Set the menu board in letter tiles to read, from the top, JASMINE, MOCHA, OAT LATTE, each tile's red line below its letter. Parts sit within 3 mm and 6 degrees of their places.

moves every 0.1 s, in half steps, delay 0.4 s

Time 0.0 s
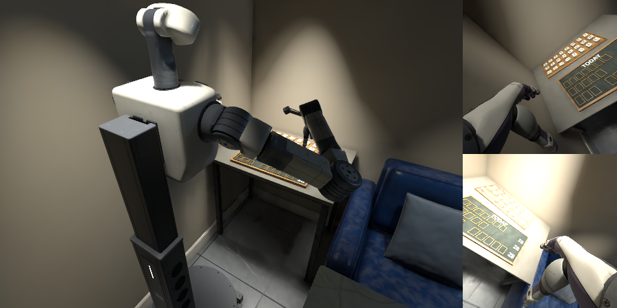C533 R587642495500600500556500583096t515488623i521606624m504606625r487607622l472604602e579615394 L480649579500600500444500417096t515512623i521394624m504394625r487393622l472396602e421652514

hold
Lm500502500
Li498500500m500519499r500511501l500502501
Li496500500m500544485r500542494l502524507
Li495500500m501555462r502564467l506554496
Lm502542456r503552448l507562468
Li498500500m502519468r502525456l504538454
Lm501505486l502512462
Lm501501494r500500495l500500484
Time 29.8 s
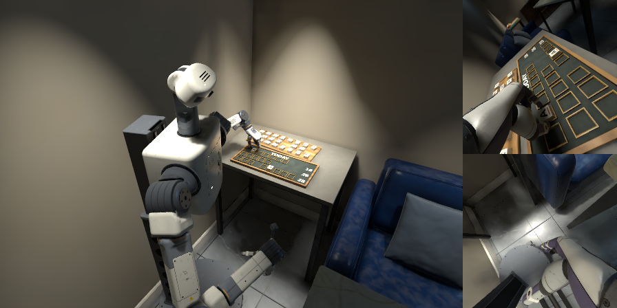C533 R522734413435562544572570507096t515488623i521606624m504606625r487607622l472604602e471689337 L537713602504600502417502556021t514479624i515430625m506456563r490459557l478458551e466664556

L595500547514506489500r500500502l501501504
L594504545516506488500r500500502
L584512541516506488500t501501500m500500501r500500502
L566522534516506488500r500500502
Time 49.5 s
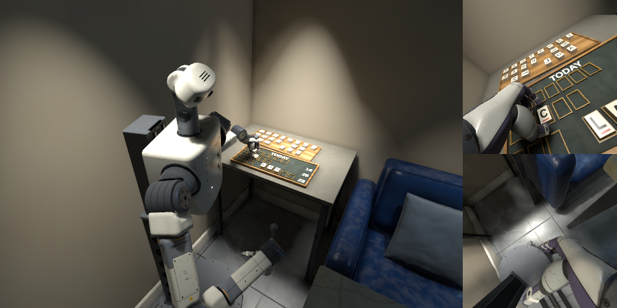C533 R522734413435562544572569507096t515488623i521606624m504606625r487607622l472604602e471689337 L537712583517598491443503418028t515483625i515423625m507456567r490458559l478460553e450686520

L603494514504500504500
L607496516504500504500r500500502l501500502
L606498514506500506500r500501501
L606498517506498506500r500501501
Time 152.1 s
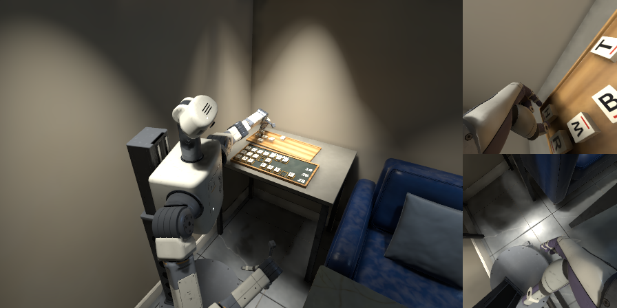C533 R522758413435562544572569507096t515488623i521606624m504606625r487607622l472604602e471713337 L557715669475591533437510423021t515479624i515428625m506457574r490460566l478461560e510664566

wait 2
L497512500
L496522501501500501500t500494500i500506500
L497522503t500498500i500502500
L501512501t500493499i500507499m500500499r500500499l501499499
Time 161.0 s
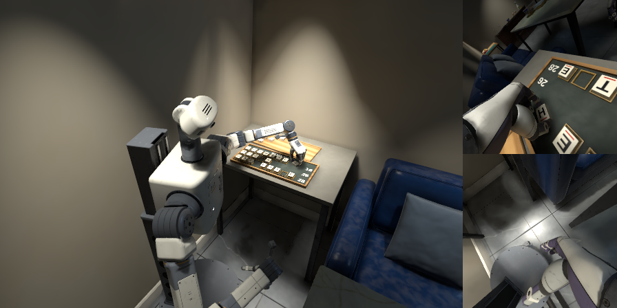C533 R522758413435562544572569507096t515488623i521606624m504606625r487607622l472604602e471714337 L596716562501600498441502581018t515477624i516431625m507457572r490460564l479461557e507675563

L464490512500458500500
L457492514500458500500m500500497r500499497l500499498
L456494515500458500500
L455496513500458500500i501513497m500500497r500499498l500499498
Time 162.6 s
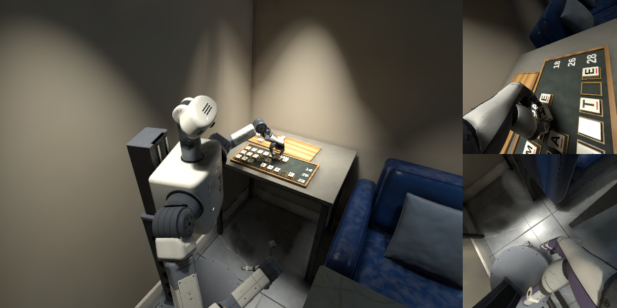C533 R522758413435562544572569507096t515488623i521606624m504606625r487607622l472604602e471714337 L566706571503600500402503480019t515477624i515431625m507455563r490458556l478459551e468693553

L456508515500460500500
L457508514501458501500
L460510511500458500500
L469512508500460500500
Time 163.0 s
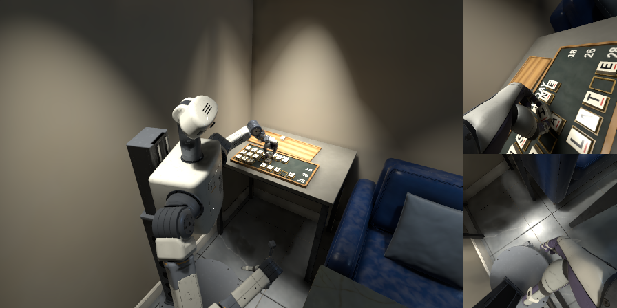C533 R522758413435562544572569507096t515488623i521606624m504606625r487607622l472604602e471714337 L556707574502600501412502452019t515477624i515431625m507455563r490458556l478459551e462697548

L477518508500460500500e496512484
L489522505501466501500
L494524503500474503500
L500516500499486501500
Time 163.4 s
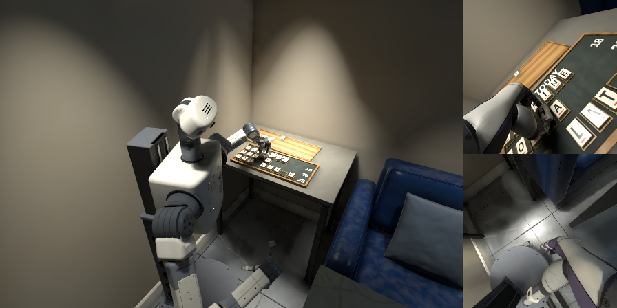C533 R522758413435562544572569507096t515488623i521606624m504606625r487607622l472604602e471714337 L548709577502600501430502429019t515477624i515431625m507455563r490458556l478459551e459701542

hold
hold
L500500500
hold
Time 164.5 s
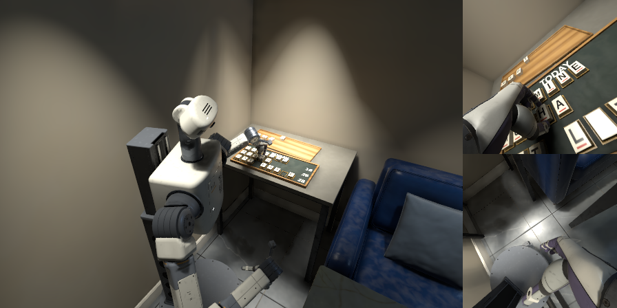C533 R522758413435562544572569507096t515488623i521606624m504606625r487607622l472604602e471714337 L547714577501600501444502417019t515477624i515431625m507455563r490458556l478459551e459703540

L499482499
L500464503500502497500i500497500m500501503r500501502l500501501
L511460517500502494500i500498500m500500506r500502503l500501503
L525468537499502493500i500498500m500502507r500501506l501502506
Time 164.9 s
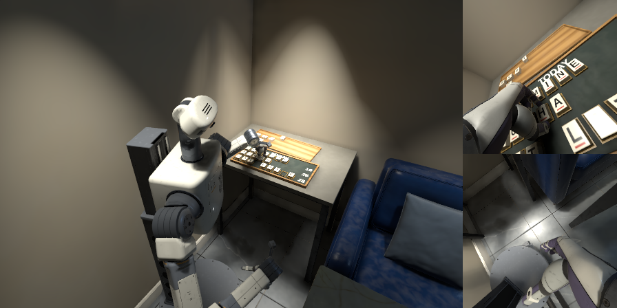C533 R522758413435562544572569507096t515488623i521606624m504606625r487607622l472604602e471714337 L547716577502600502443503418022t515479624i515429625m507455563r490458556l478459551e458704539

L540480561497500494500m500500506l500500504
L550488577497502494500m500500505r500500503l501500502e546480539
L559492590499502493500r500500502l500500502e552474542
L562492596500502492500m500500503r500500502e556470540
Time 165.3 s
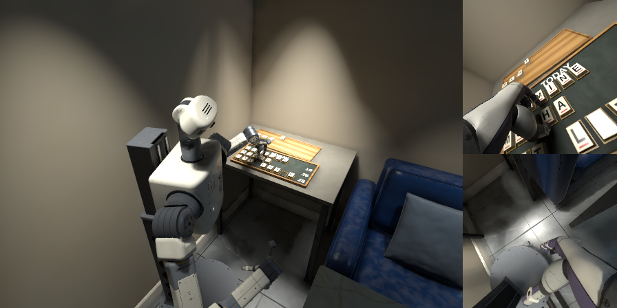C533 R522758413435562544572569508096t515488623i521606624m504606625r487607622l472604602e471714337 L548710579504600502443504418026t515482624i515425625m507456567r490460559l478460553e461702542

L566494600500500492500r500500502e562468541
L566498600499500493500r500500502l501500502
L566502600499500493500r500500502
L568504601500502492500
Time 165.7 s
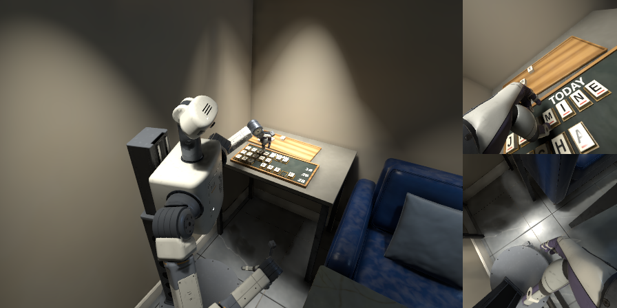C533 R522758413435562544572569507096t515488623i521606624m504606625r487607622l472604602e471714337 L558707595508600500442505419026t515482624i515424625m507456573r490460563l478460557e472697551

L568506599500502492500l500500501
L568506599500502492500
L562510593499500493500
L558514586500500494500
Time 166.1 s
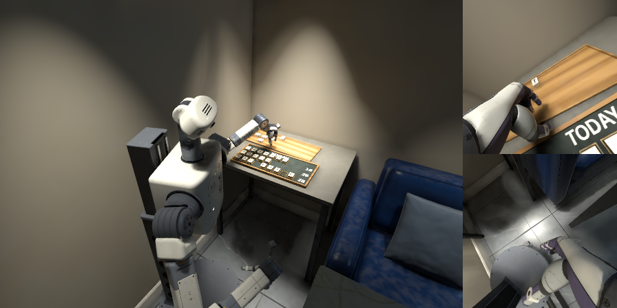C533 R522758413435562544572569507096t515488623i521606624m504606625r487607622l472604602e471714337 L572707615513599498442506419026t515482624i515424625m507457574r490460566l479461559e486689558

L546518570502500493500
L533520554502502493500
L517526531502500493500
L505526514500500494500
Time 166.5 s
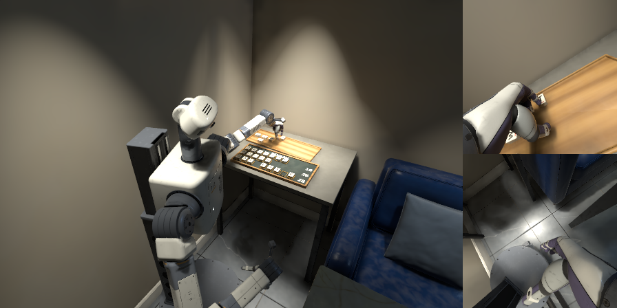C533 R522758413435562544572569507096t515488623i521606624m504606625r487607622l472604602e471714337 L583708632517598496441507420026t515482624i515424625m507457574r490460566l479461559e498680563

L500520503
L500508500
hold
hold
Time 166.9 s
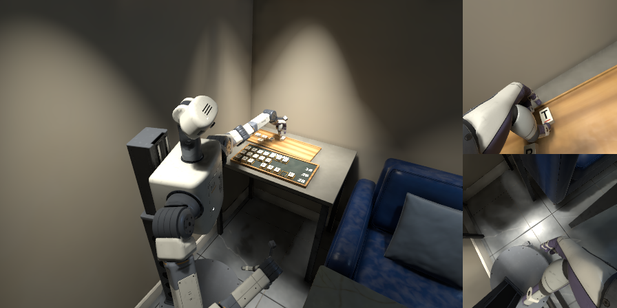C533 R522758413435562544572569507096t515488623i521606624m504606625r487607622l472604602e471714337 L590713644522597496441510420026t515482624i515424625m507457574r490460566l478461559e512670564

hold
L500510500
L501520499t500496500i500505500
L501520499i500510500
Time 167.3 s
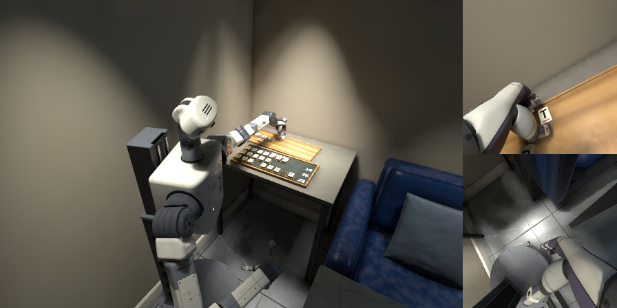C533 R522758413435562544572569507096t515488623i521606624m504606625r487607622l472604602e471714337 L590715644523597496441510420026t515482624i515424625m507457574r490460566l478461559e512670563

L500512500i500504500
Lt500497500i500504500
L500504500t500498500
Lt500493499i501509498m500500498r500500498l500500499
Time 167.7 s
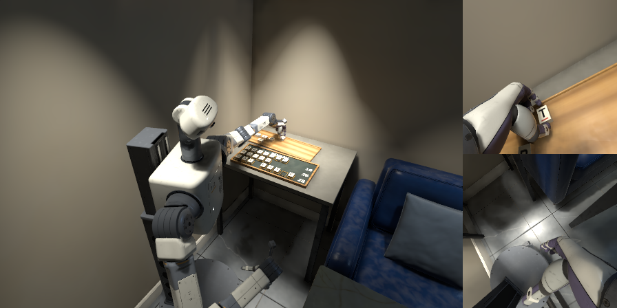C533 R522758413435562544572569507096t515488623i521606624m504606625r487607622l472604602e471714337 L591717644523597496441510420022t515479624i515428625m507457574r490460566l478461559e513671563

L500498500t501488498i502514497m500500497r500500497l501500497
L500478500t501487497i502514496m500500497
L500458497t501486497i502514497m500500497r500500497
L497454480m500500497r500500497l501500498
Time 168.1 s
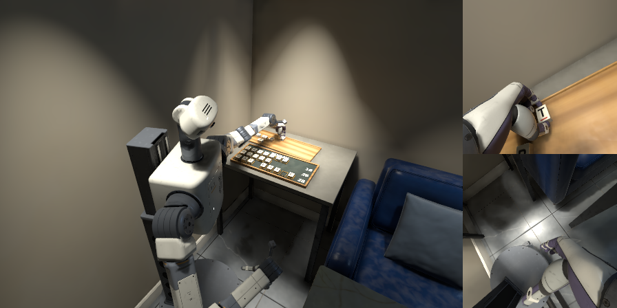C533 R522758413435562544572569507096t515488623i521606624m504606625r487607622l472604602e471714337 L591718644523597496441510420020t515478624i515430625m507457574r490460566l478461559e513671563

L494468456m500500497l500500498
L488482428t501486497m500500497r500500497l500500498e426550499
L484488409500498500500m500500497l500500498
L480490394m500500497r500499497l500499498
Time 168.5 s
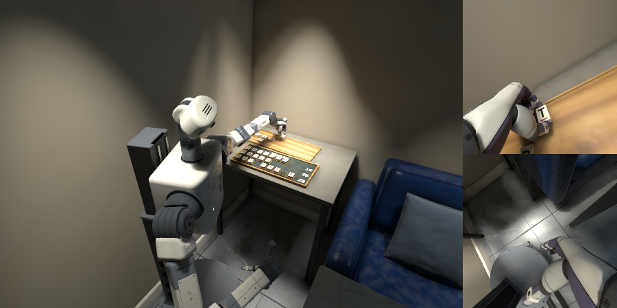C533 R522758413435562544572569507096t515488623i521606624m504606625r487607622l472604602e471714337 L590712642523597496441511420018t515478624i515432625m507457570r490460562l479461556e510671564

L480490385
L481492379m500500497r500499498l500499498
L481494377497500500500
L481496377497498500500
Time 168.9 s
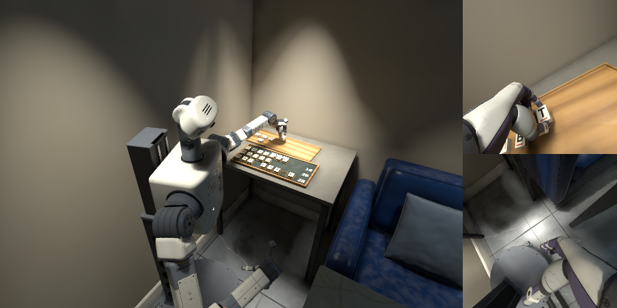C533 R522758413435562544572569507096t515488623i521606624m504606625r487607622l472604602e471714337 L588709626523597497442511419018t515478624i516432625m507456566r490460559l479460554e496682562

L482498378m500499499r500499499l500499499e462534473
L483500380
L483500380
L482502378499500501500t502486497r499498499
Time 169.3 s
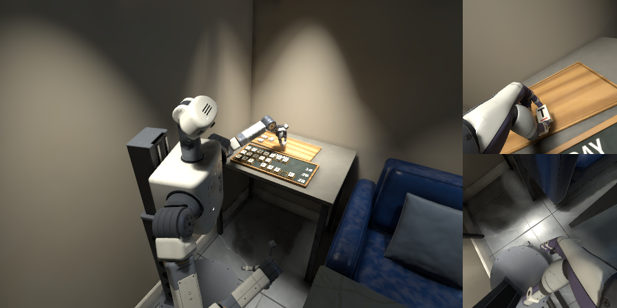C533 R522758413435562544572569507096t515488623i521606624m504606625r487607622l472604602e471714337 L583707601523597497443511419018t515478624i516432625m507456563r490459557l478459552e486693555

L483504380e486524477
L483506380e489520480
L483506380e495520480
L482506384499500501500e502520479
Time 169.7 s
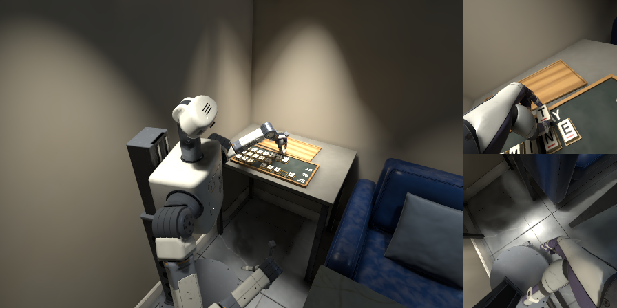C533 R522758413435562544572569507096t515488623i521606624m504606625r487607622l472604602e471714337 L580707577523597497444511418019t515478624i516432625m507456563r490458556l478458551e480699550

L485508395e506518480
L489514416e506516483
L492518438e503514486
L495524466499500501500e496510487
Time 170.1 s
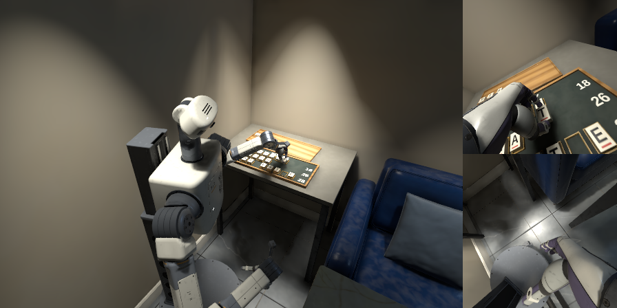C533 R522758413435562544572569507096t515488623i521606624m504606625r487607622l472604602e471714337 L576708554523597497444511418019t516478624i516432625m507456563r490457556l478458551e478703546

L499524487e492506491
L501518499e493502496
L500508500e496502499
Le499500499
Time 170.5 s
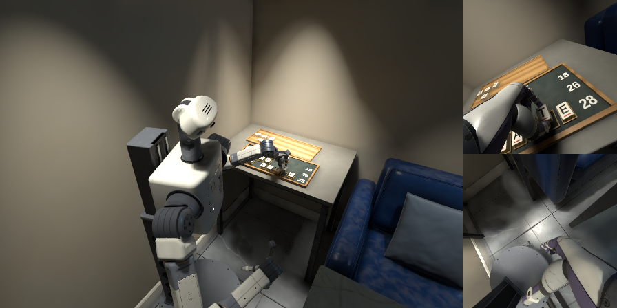C533 R522758413435562544572569507096t515488623i521606624m504606625r487607622l472604602e471714337 L574711540523597497444511418019t516478624i516432625m507456563r490457556l478458551e478706542

hold
hold
hold
L503502503499498499500
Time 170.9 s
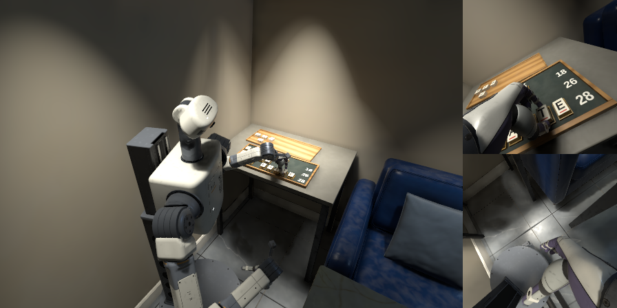C533 R522758413435562544572569507096t515488623i521606624m504606625r487607622l472604602e471714337 L574713540522597497444510418019t516478624i516432625m507456563r490457556l478458551e477706542

L504506504
L503510503
L501512501t501489498i501510498
L500512500t500496499i500503499
L500510500t500501500i500499500
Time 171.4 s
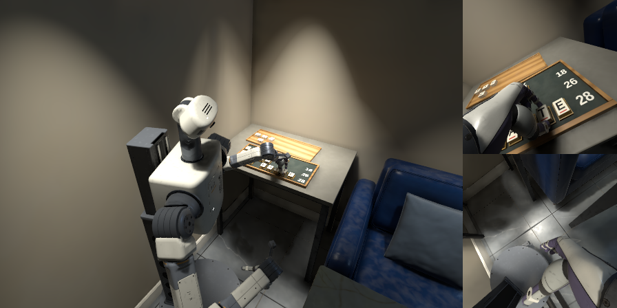C533 R522758413435562544572569507096t515488623i521606624m504606625r487607622l472604602e471713337 L575714540523597496445510417019t516478624i516432625m507456563r490457556l478458551e477707541

Lt500503500i500496500
L501498501t500505500i500495500
L500482500
L503464500t500505500i500494500m500500501r500501501l500500501
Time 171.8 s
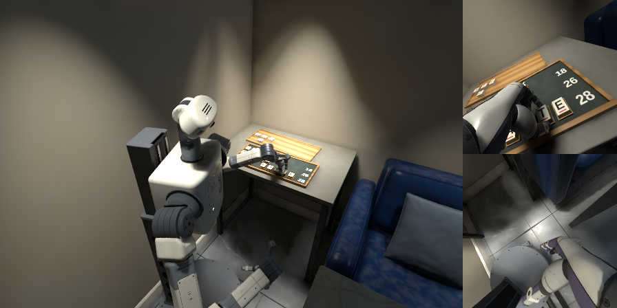C533 R522758413435562544572569508096t515488623i521606624m504606625r487607622l472604602e471713337 L574715540523597496445510417020t516479624i515431625m507456563r490457556l478458551e476707541

L518454505t500510500i500487500m500501506r500502504l501502503
L538456508r500501503l500501503e560484525
L565448512m499500506r500501506l501502505e587474530
L582436515m499500506l500501503e604464530
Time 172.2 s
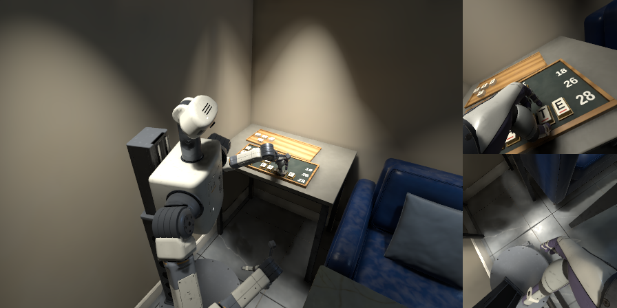C533 R522758413435562544572569507096t515488623i521606624m504606625r487607622l472604602e471713337 L575714541523597496445510417027t516483624i515426625m507455563r490457556l478458551e477707541

L592426517r500500502e613454527
L587428515r500500502l500500502
L573438512t499500500m500500502r500500502l501500502
L555454511
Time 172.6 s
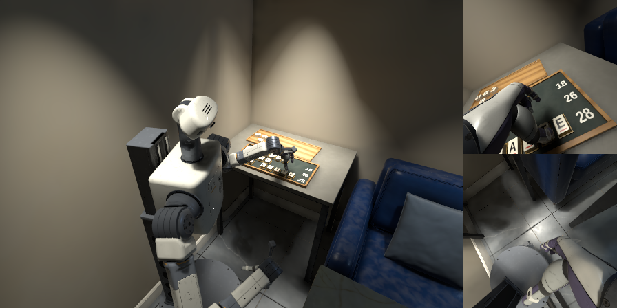C533 R522758413435562544572569507096t515488623i521606624m504606625r487607622l472604602e471714337 L586702543523597496445510417042t516492624i515414625m506456571r490459562l478460556e494702547

L528476506501500499500r500500502l501500502
L510492502
hold
Lr500501501
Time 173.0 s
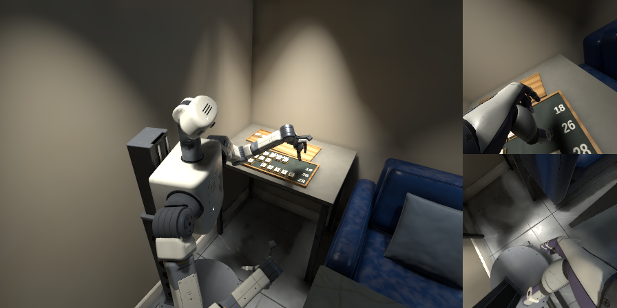C533 R522758413435562544572569507096t515488623i521606624m504606625r487607622l472604602e471714337 L601690546523597496445510417042t515493624i515414625m506457574r490459564l478461558e512693550

hold
hold
hold
hold
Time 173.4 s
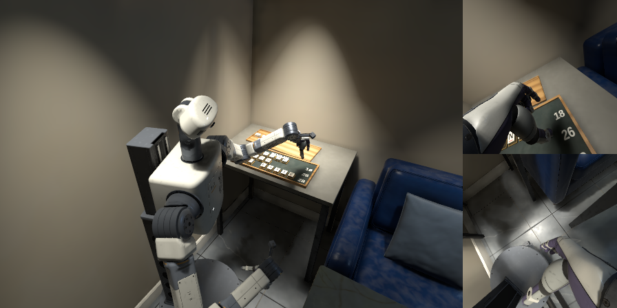C533 R522758413435562544572569507096t515488623i521606624m504606625r487607622l472604602e471714337 L602689546523597497445511417042t515493624i515414625m506457574r490459566l479461560e513692550

hold
hold
hold
hold
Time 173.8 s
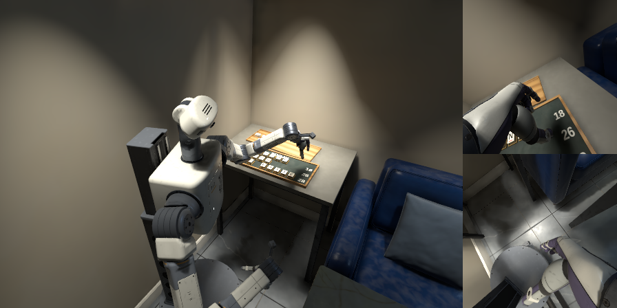C533 R522758413435562544572569507096t515488623i521606624m504606625r487607622l472604602e471714337 L602689546523597497445511417042t515493624i515414625m506457574r490460566l479461560e513692550

hold
hold
hold
hold
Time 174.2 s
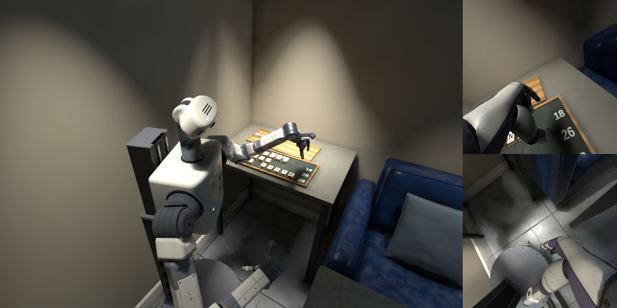C533 R522758413435562544572569507096t515488623i521606624m504606625r487607622l472604602e471714337 L602689546523597497445511417042t515493624i515414625m506457574r490460566l479461560e513692550

done
